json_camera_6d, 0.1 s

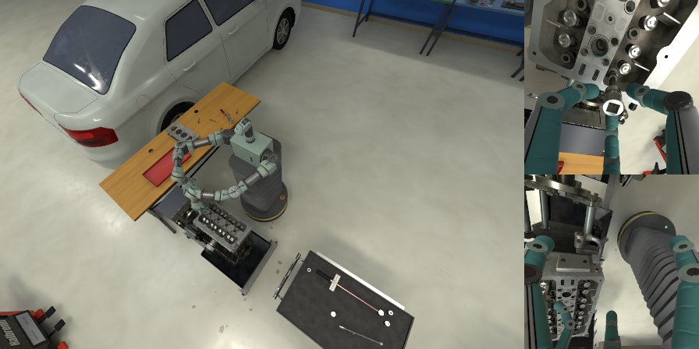R -524 112 1701, 22 43 87, 74 -66 14, 142, tips 0 -82 146, 71 41 147, -71 41 147. L -462 273 1649, 2 62 79, 35 73 -59, 38, tips 0 29 147, 23 -13 146, -23 -13 146. Base. Camera 2515, -9 -49 -87
{"right": {"position": [-0.524, 0.112, 1.701], "rotation": [-0.639, -0.611, 0.467, 0.736, -0.662, 0.141], "gripper": 0.142, "thumb": [0.000, -0.082, 0.146], "index": [0.071, 0.041, 0.147], "middle": [-0.071, 0.041, 0.147]}, "left": {"position": [-0.462, 0.273, 1.649], "rotation": [0.938, -0.284, 0.197, 0.345, 0.734, -0.586], "gripper": 0.038, "thumb": [0.000, 0.029, 0.147], "index": [0.023, -0.013, 0.146], "middle": [-0.023, -0.013, 0.146]}, "base": [0.000, 0.000, 0.000]}

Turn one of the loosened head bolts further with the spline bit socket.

{"right": {"position": [-0.524, 0.112, 1.701], "rotation": [-0.639, -0.612, 0.466, 0.736, -0.662, 0.141], "gripper": 0.142, "thumb": [0.000, -0.082, 0.146], "index": [0.070, 0.040, 0.147], "middle": [-0.071, 0.041, 0.147]}, "left": {"position": [-0.462, 0.273, 1.649], "rotation": [0.939, -0.283, 0.197, 0.344, 0.734, -0.586], "gripper": 0.044, "thumb": [0.000, 0.030, 0.147], "index": [0.026, -0.015, 0.147], "middle": [-0.026, -0.015, 0.147]}, "base": [0.000, 0.000, 0.000]}
